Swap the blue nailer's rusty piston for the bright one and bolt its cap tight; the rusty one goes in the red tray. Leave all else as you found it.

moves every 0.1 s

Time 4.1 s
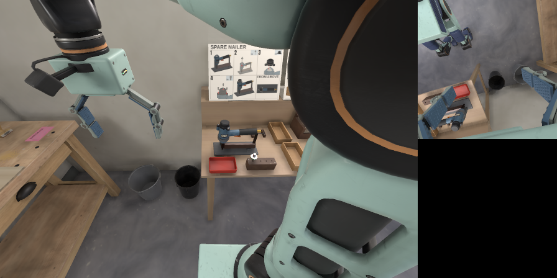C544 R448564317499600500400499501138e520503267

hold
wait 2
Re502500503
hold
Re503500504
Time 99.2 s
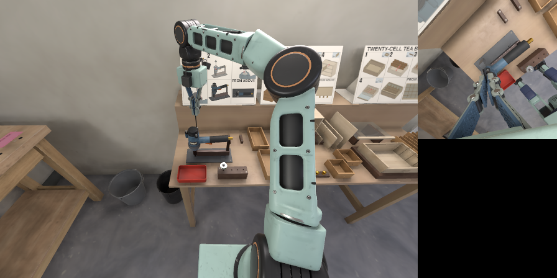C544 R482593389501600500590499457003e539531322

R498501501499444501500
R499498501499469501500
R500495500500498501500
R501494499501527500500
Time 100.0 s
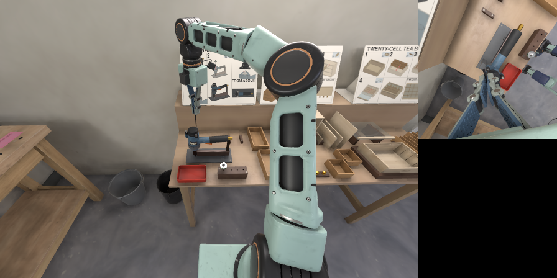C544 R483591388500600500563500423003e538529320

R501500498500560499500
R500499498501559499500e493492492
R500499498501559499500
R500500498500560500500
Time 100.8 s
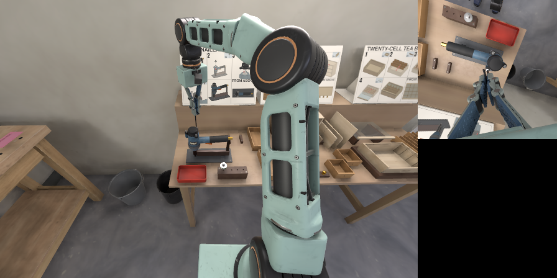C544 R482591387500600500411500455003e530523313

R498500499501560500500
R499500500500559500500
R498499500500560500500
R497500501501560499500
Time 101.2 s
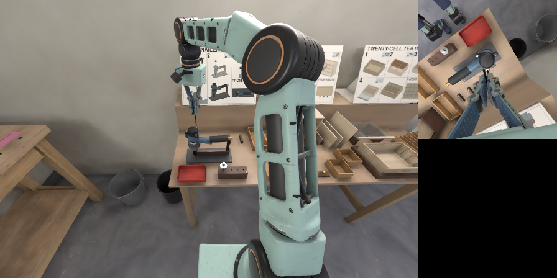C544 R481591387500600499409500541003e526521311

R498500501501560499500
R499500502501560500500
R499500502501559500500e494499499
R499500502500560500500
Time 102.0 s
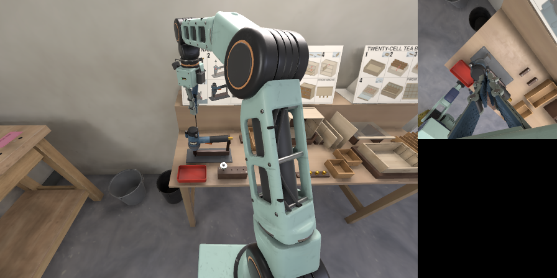C544 R481592388500600500548500587003e518520309

R501505500
R500505500
hold
R500505500499500499500
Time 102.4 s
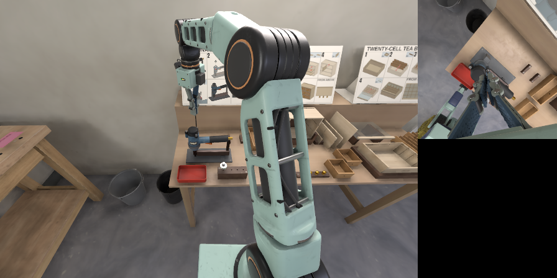C544 R481592389500600501552500585003e518520308

hold
hold
R500501500
R500499500
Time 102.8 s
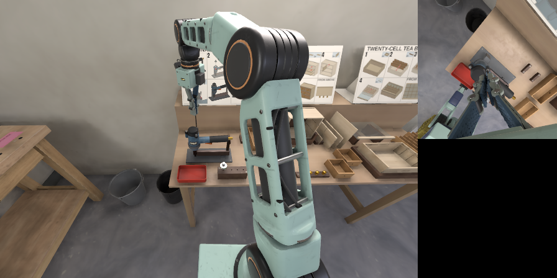C544 R481592388500600500552500585003e518520308

R500498500
R500499500
R500503500
R500505500
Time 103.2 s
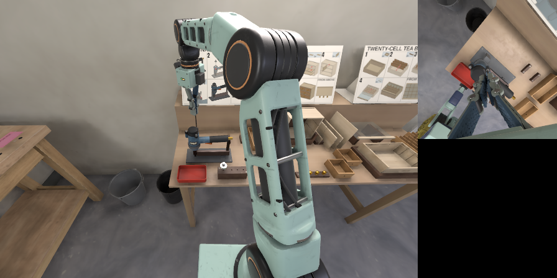C544 R481592388500600500552500585003e517520308

R500504500
hold
hold
R500501499500475501500
R500501498499450501500
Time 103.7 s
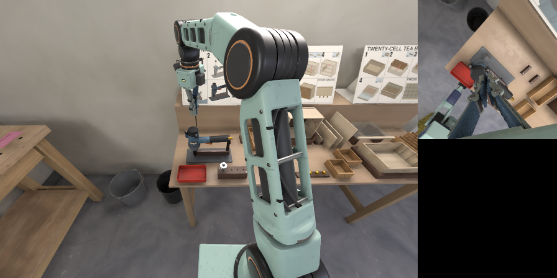C544 R481593388500600500549500587003e518520308

R500501498499440501500
R500502498499441500500e511502505
R500502498500440500500
R501502499499440501500
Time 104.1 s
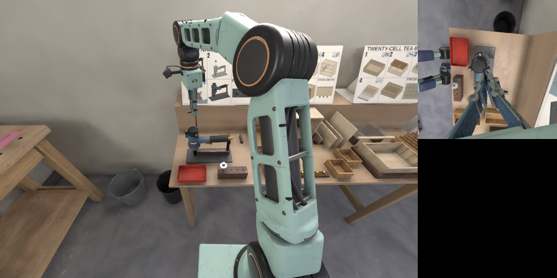C544 R481593387501600500453500588003e522520309

R502502500499441501500
R502502500499440501500
R502502500499441501500
R502502500499440501500e513504507
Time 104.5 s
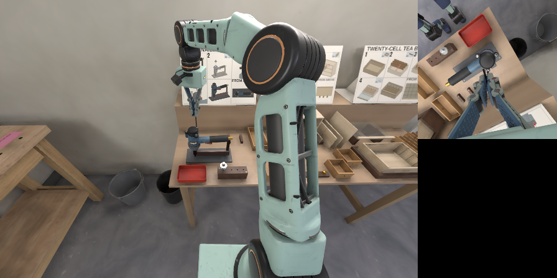C544 R482593387500600500402500519003e526521311

R501502501500441501500
R501502501500440501500
R501502502499440501500
R501502502499440501500
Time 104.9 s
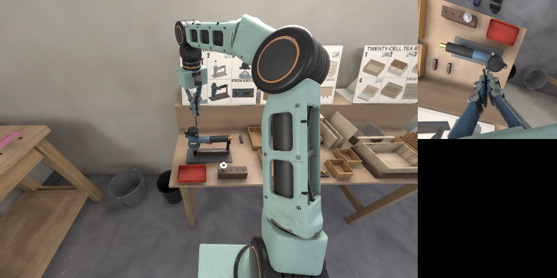C544 R483593387500600500416500445003e531523314

R500502502499440501500e512508509
R500502502500440501500
R500502503499441501500
R499502503499440501500
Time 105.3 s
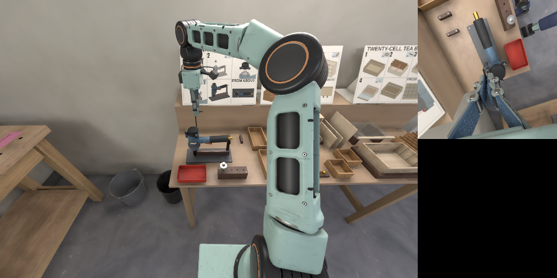C544 R483593388500600500501500400003e535526317

R498502502499440501500e511511511
R498502502499440501500
R498502502499439501500
R498502501499440502500
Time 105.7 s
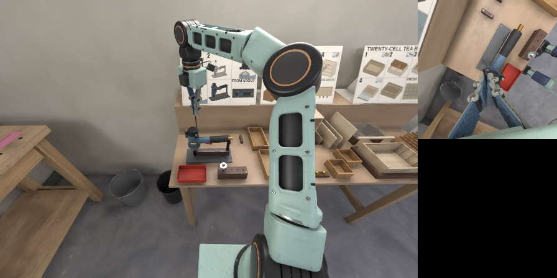C544 R483593389501600500579499439003e538530321

R498502501499440501500
R498501501499445501500e507513510
R499498501499468501500
R500495500500497501500
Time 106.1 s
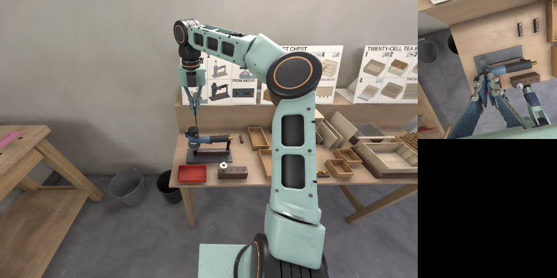C544 R482592389500600500600500504003e541534324

R501494499501527500500
R501496499501549499500
R501500500500558500500
R502500499500560500500
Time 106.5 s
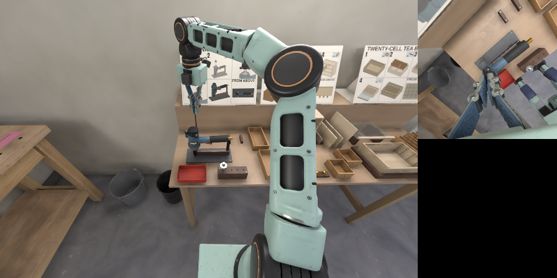C544 R482591389500600500585500448003e538530321

R502500498500559500500e495492493
R501500498500559499500
R501500498500560499500
R500499498501559499500
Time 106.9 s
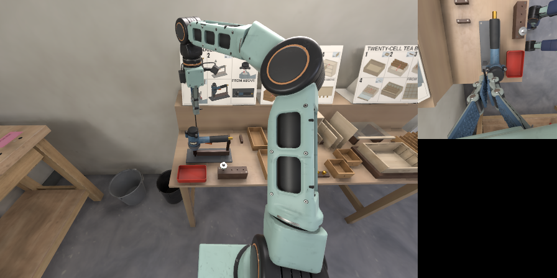C544 R483591388500600499514499401003e535527317

R500500497501560499500
R499500498501561500500e493493493
R499500498501561500500
R499500498500560500500
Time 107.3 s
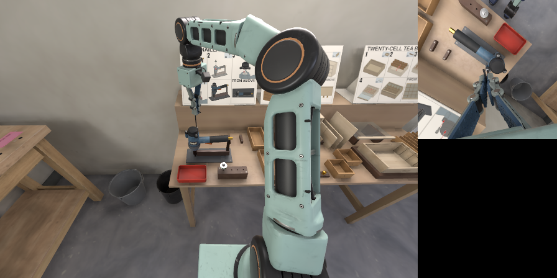C544 R483591387500600500430500428003e532523314

R498500499500559500500
R497500500500559500500
R498500500501560499500
R498499500501559499500e492497496
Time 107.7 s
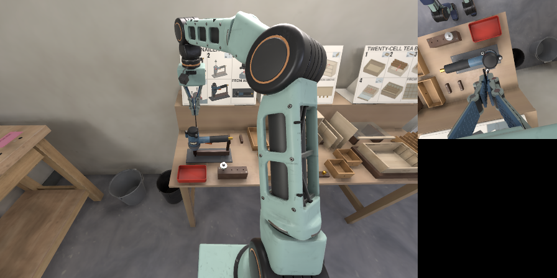C544 R482591387500600500400500508003e527521311

R498499501501560500500
R499500502500560500500
R499500502500560500500
R499500502501560499500
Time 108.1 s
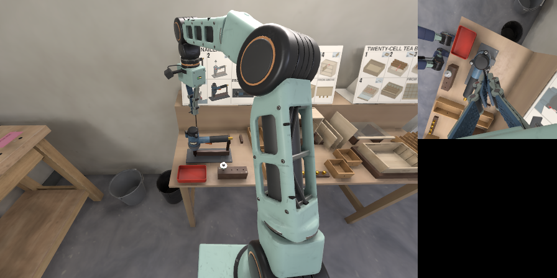C544 R481591387500600499444500583003e523521310

R499500502501560499500
R499500502501558499500
R500501502500556500500
R501502501500548500500e497500499
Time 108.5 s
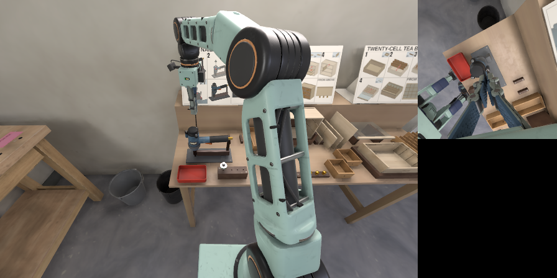C544 R481591388500600500528500596003e518520309

R501504501500530500500
R501506500
hold
R500502500500500500500
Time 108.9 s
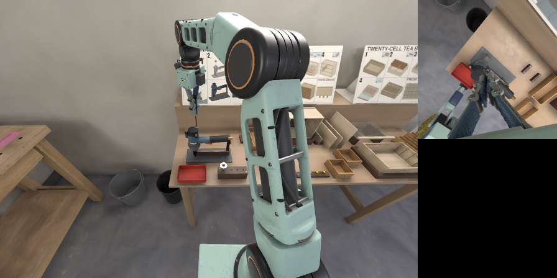C544 R481593388500600500552500586003e518520309

hold
hold
R499501499500475500500
R499501498500450500500
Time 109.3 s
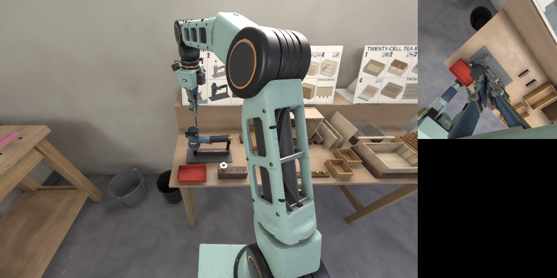C544 R481593388500600500530500595003e519520309

R500501498499441501500
R500502498499440501500
R501502498499440501500
R501502499499441500500e512502505
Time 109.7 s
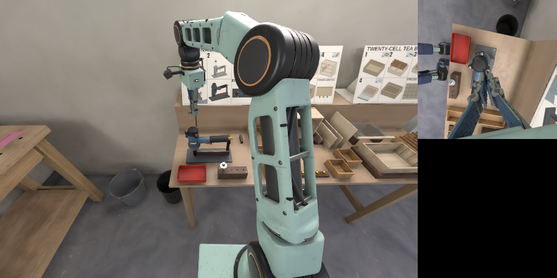C544 R481593387500600500444500583003e522520309

R501502499499440500500
R502502500499441501500
R502502500499440501500
R502502500499440501500
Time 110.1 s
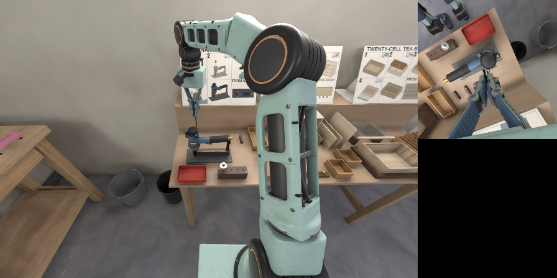C544 R482593387500600500400500509003e527521311

R502502501500440501500
R502502501500440501500e513506507
R501502502499440500500
R501502502499440500500
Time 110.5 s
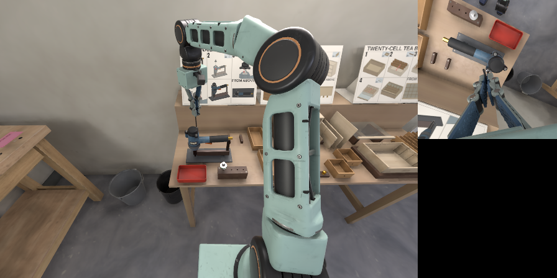C544 R483592387501600500431500428003e531523314

R500502502499441501500
R500502502499440501500
R500502503499440501500e512509510
R499502502499440501500
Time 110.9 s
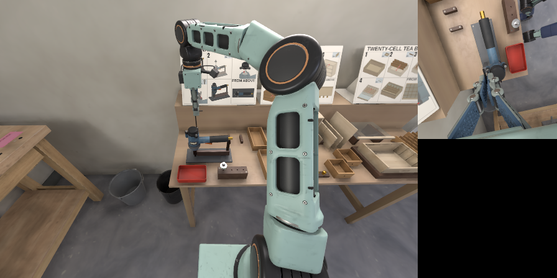C544 R483592388501600500513500401003e535526317

R499502502499440501500
R498502502499440501500
R498502502499440501500e510513511
R498502501499441501500
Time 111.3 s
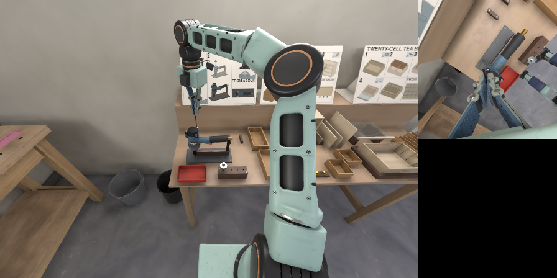C544 R482592389501600500586500448003e538530321

R498502501499441501500
R498501501499445501500
R499498501499468501500
R500495500499497501500
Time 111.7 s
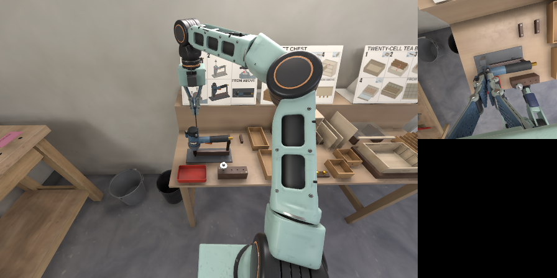C544 R482592389500600499600500506003e541534324

R501494500500528500500
R501496499501549499500e495492494
R501499499501557499500
R502500499501559500500
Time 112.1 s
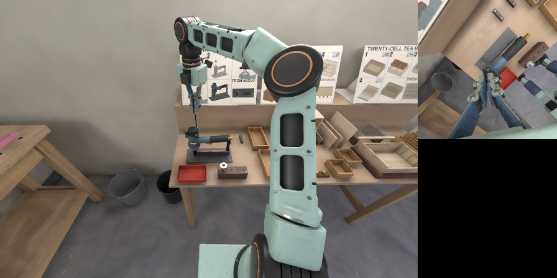C544 R483591389500600500580500439003e539531322

R502500498500559500500
R501500498500560500500
R500500498500559499500e493492492
R500500498500560499500
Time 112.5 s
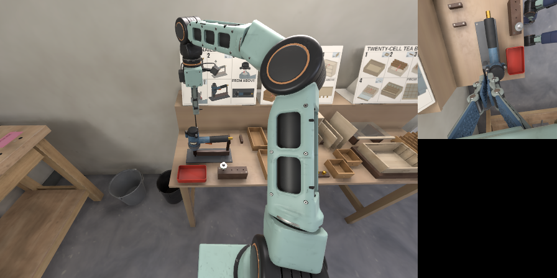C544 R483591388500600499503499400003e536527318

R500500498501559499500
R500500498501560500500
R499500498501560500500e493494493
R499500498500560500500
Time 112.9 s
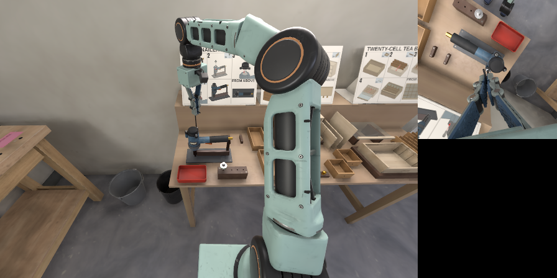C544 R483591387500600500424500435003e532523314

R498500499500560499500
R497499499500560499500
R498500500501560499500
R499500501501559500500
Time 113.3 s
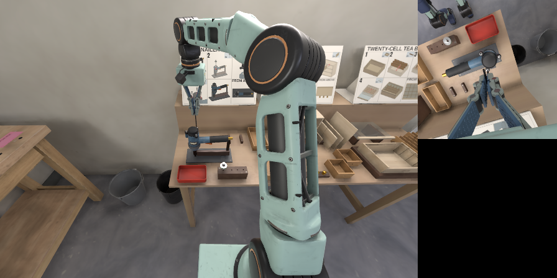C544 R482591387500600500402500519003e527521311

R498500501501560500500e493498496
R498500501501560500500
R498500502500559500500
R499499502500560500500
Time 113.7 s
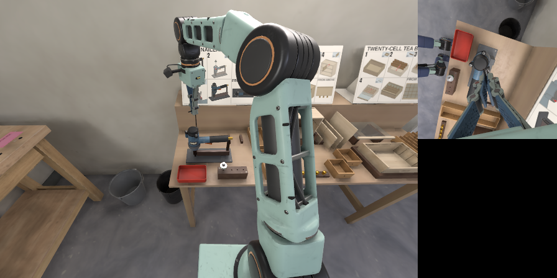C544 R481591387499600499454500589003e523521310

R499500502501560499500
R500500502501559499500
R500501501501555499500
R501502502500549500500
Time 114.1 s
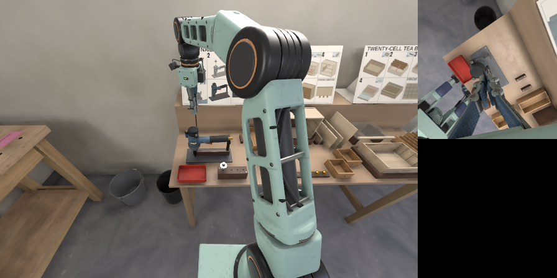C544 R481591388500600500536500593003e519520308

R500504501500530500500
R500506500500511500500
hold
hold
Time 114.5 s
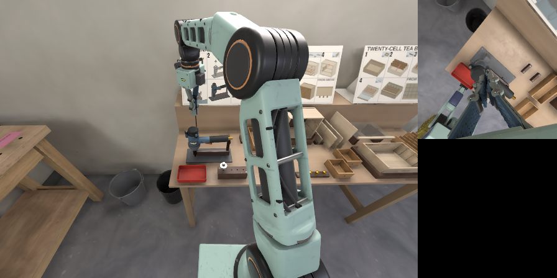C544 R481592388500600500552500585003e517520308

hold
hold
R500501500499477500500e507502504
R500501499499454500500
R500501498499445501500
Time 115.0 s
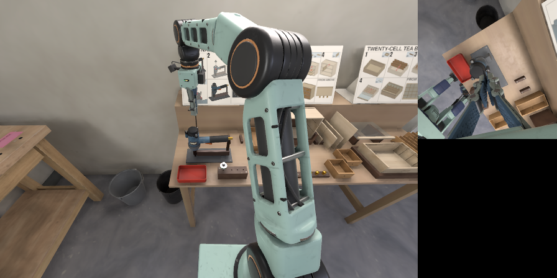C544 R481592388500600500512500599003e519521309

R500501498500445501500
R500502498500445501500
R501502499499445500500
R501502499499445500500
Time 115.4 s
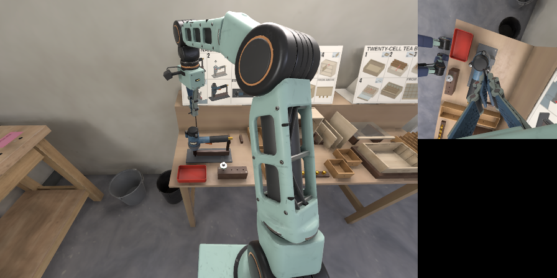C544 R481592387500600500444500583003e523520310

R501502499499445501500e512503505
R502502500499446501500
R502502500499445501500
R502502500499445501500
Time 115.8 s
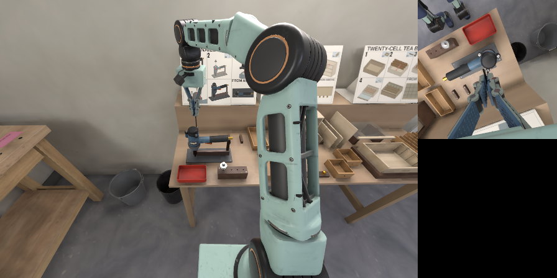C544 R482592387500600500401500517003e527521311

R502502501500444500500
R501502501499445500500e512505508
R501502502499445500500
R501502502499445501500
